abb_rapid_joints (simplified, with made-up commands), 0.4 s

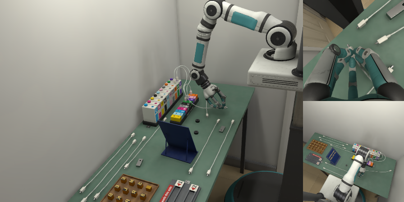R joints 6 65 104 -2 51 -1, 356 -40 865, -63 4 -78, 77 -5 -63, 8, tips 0 -14 143, 12 -4 149, 9 7 143, -9 7 144, -12 -4 149. Torso joints 865. Base. Camera -80 1467 1775, 46 -75 -48, -87 -48 -10
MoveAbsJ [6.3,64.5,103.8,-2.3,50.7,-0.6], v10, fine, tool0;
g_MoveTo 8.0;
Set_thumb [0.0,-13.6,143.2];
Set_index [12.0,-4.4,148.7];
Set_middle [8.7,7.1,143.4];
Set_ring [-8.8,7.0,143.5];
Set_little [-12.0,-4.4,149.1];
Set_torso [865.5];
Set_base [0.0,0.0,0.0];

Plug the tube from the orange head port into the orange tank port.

MoveAbsJ [6.3,64.0,103.9,-2.4,51.5,-0.6], v20, fine, tool0;
g_MoveTo 0.0;
Set_thumb [0.0,-8.2,140.0];
Set_index [-11.1,3.7,132.8];
Set_middle [-1.4,-2.0,135.4];
Set_ring [1.3,-2.1,135.5];
Set_little [12.0,3.6,133.1];
